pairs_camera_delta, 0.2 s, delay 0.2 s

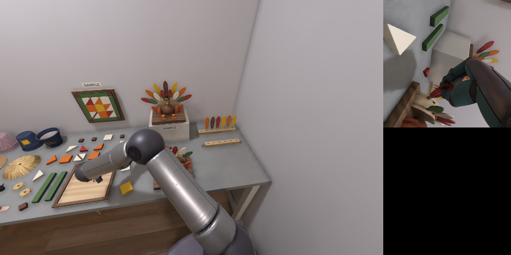R -261 144 738, 88 16 44, -25 -64 73, 0, tips 14 39 124, 23 53 125, 6 53 125, -10 43 56, -22 42 50. Base. Head -20 40. Camera 681, 0 -77 -64

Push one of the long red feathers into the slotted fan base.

position x=+18 y=+4 z=+7 rotation rx=+0.0 ry=+0.1 rz=+0.0 thumb thumb_x=+2 thumb_y=+23 thumb_z=-10 index index_x=-2 index_y=-11 index_z=-5 middle middle_x=-1 middle_y=-12 middle_z=-7 ring ring_x=+0 ring_y=-1 ring_z=+0 little little_x=+1 little_y=+0 little_z=+0 | base forward=+0 left=+0 turn_left=+0.0 | head pan=+0.2 tilt=+0.1
